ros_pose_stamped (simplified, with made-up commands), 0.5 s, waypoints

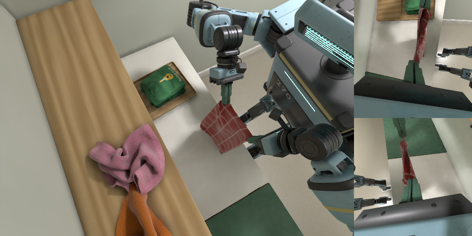R 381 -85 402, 20 65 -73, 96 0 27, 2. L 375 79 409, 23 -38 -89, -97 0 -25, 2. Base. Camera 670 116 1044, -15 -31 -94, -91 42 0
right_pose: {position: {x: 0.3807, y: -0.0846, z: 0.4021}, orientation: {x: -0.623, y: -0.692, z: -0.332, w: 0.153}}
right_gripper: {position: 0.0016}
left_pose: {position: {x: 0.3749, y: 0.0789, z: 0.4087}, orientation: {x: 0.671, y: -0.705, z: 0.225, w: 0.048}}
left_gripper: {position: 0.0022}
base: {forward: 0.0000, left: 0.0000, turn_left: 0.000}

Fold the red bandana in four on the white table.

right_pose: {position: {x: 0.3807, y: -0.0847, z: 0.4021}, orientation: {x: -0.623, y: -0.692, z: -0.331, w: 0.153}}
right_gripper: {position: 0.0000}
left_pose: {position: {x: 0.3749, y: 0.0790, z: 0.4088}, orientation: {x: 0.671, y: -0.705, z: 0.225, w: 0.048}}
left_gripper: {position: 0.0019}
base: {forward: -0.0257, left: 0.0000, turn_left: 0.000}
